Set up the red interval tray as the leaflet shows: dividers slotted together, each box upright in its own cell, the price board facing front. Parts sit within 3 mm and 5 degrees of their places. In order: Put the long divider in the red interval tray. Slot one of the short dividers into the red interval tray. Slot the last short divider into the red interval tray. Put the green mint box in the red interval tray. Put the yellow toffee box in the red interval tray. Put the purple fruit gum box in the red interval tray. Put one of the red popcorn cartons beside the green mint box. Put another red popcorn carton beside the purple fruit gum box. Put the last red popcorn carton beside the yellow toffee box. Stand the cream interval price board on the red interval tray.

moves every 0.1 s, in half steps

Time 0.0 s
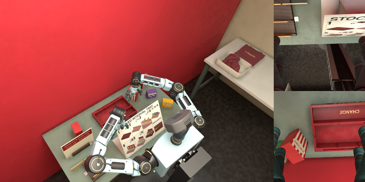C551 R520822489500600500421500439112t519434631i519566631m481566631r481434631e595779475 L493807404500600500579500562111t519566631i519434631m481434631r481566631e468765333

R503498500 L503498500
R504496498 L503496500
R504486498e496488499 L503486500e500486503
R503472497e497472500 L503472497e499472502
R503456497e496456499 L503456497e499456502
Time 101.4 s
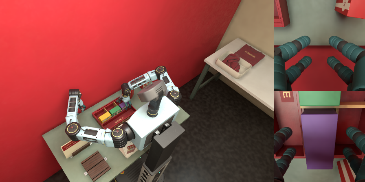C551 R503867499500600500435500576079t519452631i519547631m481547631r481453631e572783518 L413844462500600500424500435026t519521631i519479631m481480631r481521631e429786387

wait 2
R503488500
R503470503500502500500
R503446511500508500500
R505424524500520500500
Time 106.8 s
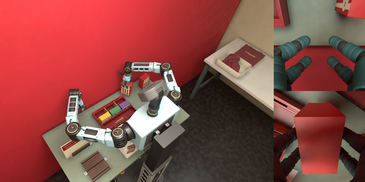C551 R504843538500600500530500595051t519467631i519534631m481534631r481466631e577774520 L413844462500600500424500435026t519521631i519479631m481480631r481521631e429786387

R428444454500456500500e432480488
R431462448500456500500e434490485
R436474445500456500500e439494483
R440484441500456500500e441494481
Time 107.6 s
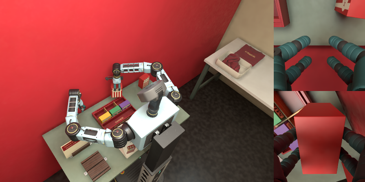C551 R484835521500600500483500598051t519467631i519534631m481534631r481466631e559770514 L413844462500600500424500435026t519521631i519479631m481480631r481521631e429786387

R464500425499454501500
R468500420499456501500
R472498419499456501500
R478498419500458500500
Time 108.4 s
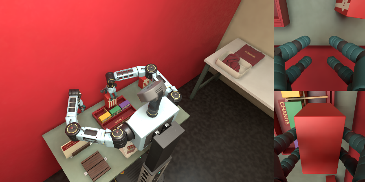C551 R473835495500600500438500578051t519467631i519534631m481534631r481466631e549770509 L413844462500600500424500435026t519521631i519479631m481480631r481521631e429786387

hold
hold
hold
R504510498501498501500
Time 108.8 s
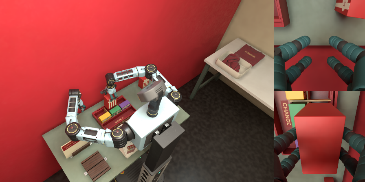C551 R473835494500600500436500577051t519467631i519534631m481534631r481466631e548770509 L413844462500600500424500435026t519521631i519479631m481480631r481521631e429786387

R506522500501496501500
R506540500
R504554498
R503568500
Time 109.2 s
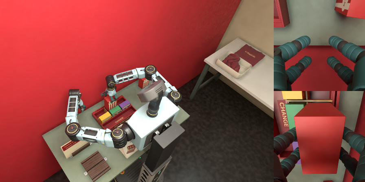C551 R473842494500600500434500576051t519467631i519534631m481534631r481466631e548773509 L413844462500600500424500435026t519521631i519479631m481480631r481521631e429786387

R503574500
R504574498
R504568498
R504554498
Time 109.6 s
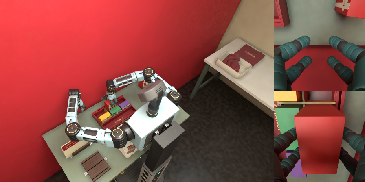C551 R473854494500600500434500576051t519467631i519534631m481534631r481466631e547779508 L413844462500600500424500435026t519521631i519479631m481480631r481521631e429786387

R504538498
R503522500
R503510500
hold
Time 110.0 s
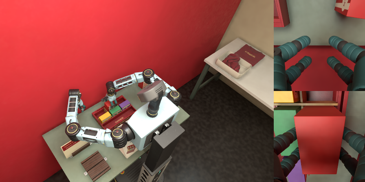C551 R473858494499600500434500576051t519467631i519534631m481534631r481466631e546782507 L413844462500600500424500435026t519521631i519479631m481480631r481521631e429786387

hold
Rt500502500i500496500m500496500r500504500
Rt500499500i500499500m500499500r500499500
Rt500498500i500502500m500502500r500498500
Rt500496500i500504500m500504500r500496500
Rt500490500i500511500m500511500r500490500
Rt500486500i500513500m500514500r500486500
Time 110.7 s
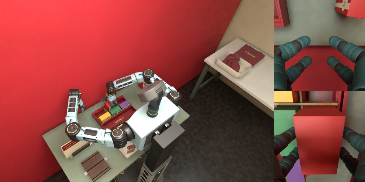C551 R473858494499600500434499576060t519462631i519538632m481538631r481462632e546782507 L413844462500600500424500435026t519521631i519479631m481480631r481521631e429786387

Rt500490500m500510500r500490500
Ri500505500
hold
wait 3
R504488498
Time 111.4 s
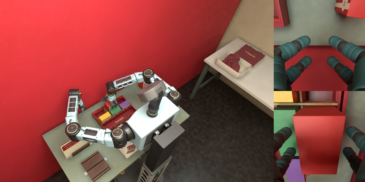C551 R473858494499600500434499576080t519452631i519548632m481548631r481452632e546782507 L413844462500600500424500435026t519521631i519479631m481480631r481521631e429786387

R504466498
R506436503500502500500
R509406505500506500500
R515386514500514500500
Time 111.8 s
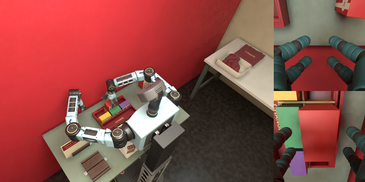C551 R474850494499600500435499576080t519452631i519548632m481548631r481452632e548778509 L413844462500600500424500435026t519521631i519479631m481480631r481521631e429786387

R523376522500524500500
R532388530500534500500
R539414537500542500500e536454517
R542446543500546497500
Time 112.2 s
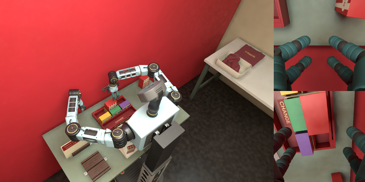C551 R478831499498600501449498586080t519452631i519548632m481548631r481452632e554769512 L413844462500600500424500435026t519521631i519479631m481480631r481521631e429786387

R544474544500548497500
R544492544499550499500
R544502544500550500500
R545506545500548500500
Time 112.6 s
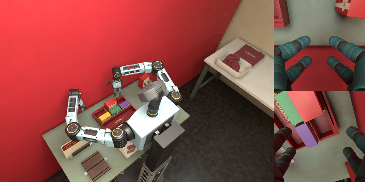C551 R485828506499600501476499597080t519452631i519548632m481548631r481452632e561766515 L413844462500600500424500435026t519521631i519479631m481480631r481521631e429786387

R545506545500548500500
R544508544500548500500
R544508544501548499500
R544508544501548499500
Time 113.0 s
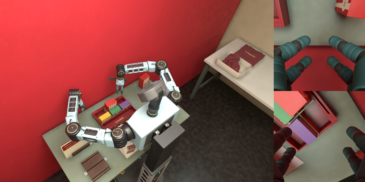C551 R492830514499600501504499600080t519452631i519548632m481548631r481452632e568767517 L413844462500600500424500435026t519521631i519479631m481480631r481521631e429786387

R544508544500550500500
R544508544500550500500
R544508544500548500500
R544508544500548500500
